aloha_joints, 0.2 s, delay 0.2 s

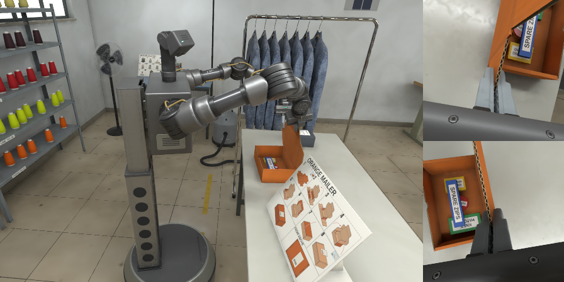R joints 121 20 -126 91 -30 18 -93, 643 -78 284, 29 46 -84, 96 -15 25, 2. L joints 103 13 -131 50 -39 57 -128, 689 152 191, -7 -50 -86, -99 15 0, 2. Torso joints 733. Base. Camera 53 -1151 795, 14 88 -45, 99 -15 2
[1.803, 0.234, -2.294, 0.879, -0.677, 0.996, -2.241, 0.02, 2.107, 0.357, -2.207, 1.596, -0.531, 0.310, -1.629, 0.02, 0.733, 0.000, 0.000, 0.000]

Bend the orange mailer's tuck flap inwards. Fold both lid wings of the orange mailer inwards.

[1.782, 0.171, -2.359, 0.758, -0.671, 1.122, -2.230, 0.00, 2.090, 0.404, -2.187, 1.872, -0.517, -0.235, -1.719, 0.00, 0.732, 0.000, 0.000, 0.000]
